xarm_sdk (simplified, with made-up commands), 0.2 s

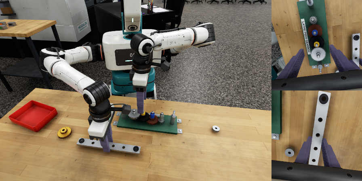R 559 -156 27, 0 0 -100, 96 -29 0, 29. L 439 -3 116, 0 1 -100, 96 -29 0, 76. Base. Camera 923 -80 568, -79 8 -61, 12 99 -2
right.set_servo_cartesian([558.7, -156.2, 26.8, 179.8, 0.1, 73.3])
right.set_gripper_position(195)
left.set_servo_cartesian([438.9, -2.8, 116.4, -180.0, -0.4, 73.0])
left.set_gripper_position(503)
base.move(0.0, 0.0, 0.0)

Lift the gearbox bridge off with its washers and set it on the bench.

right.set_servo_cartesian([559.8, -158.4, 16.7, 179.7, 0.1, 73.3])
right.set_gripper_position(129)
left.set_servo_cartesian([430.5, -29.2, 112.1, -180.1, -0.1, 73.0])
